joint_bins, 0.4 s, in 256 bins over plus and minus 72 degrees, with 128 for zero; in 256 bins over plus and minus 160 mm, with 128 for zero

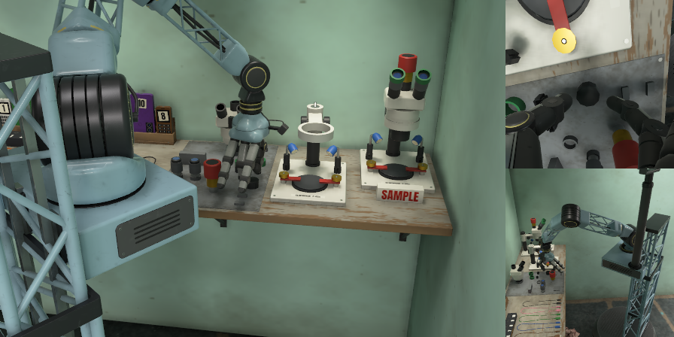R joints -59 62 -48 104 -115 -46 -46, 654 271 47, 0 0 -100, -92 -39 0, 51, tips 0 -38 176, 30 125 157, 0 36 178, -30 124 157. Torso joints 605. Base. Camera -305 -753 717, 62 66 -43, 73 -69 -1

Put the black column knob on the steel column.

129 130 130 127 130 130 126 85 128 128 128 128 128 128 128 128 128 128 128 128 128 128 128 128
